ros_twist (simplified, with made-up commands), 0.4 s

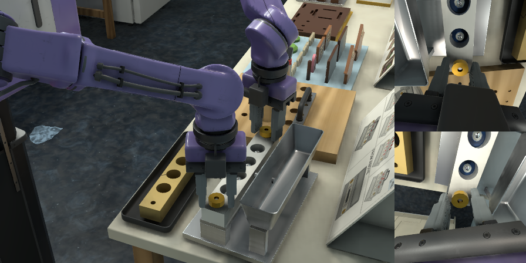R 527 40 105, 0 0 -100, 85 52 0, 37. L 503 267 104, 0 1 -100, -100 9 0, 37. Base. Camera 901 -550 724, -47 68 -57, 83 55 -3

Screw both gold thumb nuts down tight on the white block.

right_twist: {linear: {x: 0.000, y: 0.002, z: 0.001}, angular: {x: 0.01, y: -0.01, z: 1.38}}
right_gripper: {position: 0.037}
left_twist: {linear: {x: 0.000, y: -0.002, z: 0.001}, angular: {x: 0.00, y: 0.00, z: 1.48}}
left_gripper: {position: 0.037}
cmd_vel: {linear: {x: 0.000, y: 0.000}, angular: {z: 0.000}}
